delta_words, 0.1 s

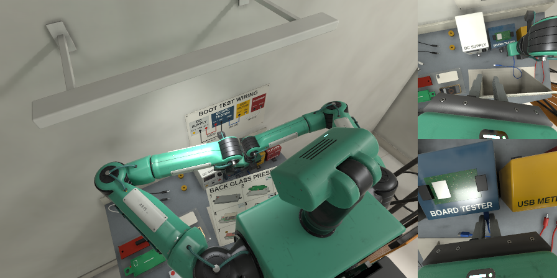R 141 1054 660, 0 100 2, 89 -1 46, 11. L 31 826 526, -3 96 27, 100 0 9, 26. Base. Camera 1108, -4 77 64, 100 5 0

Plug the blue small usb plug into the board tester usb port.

R left 7 up 3 away 14 tipaway 1 close 11 L away 1 tipaway 0 B500500500
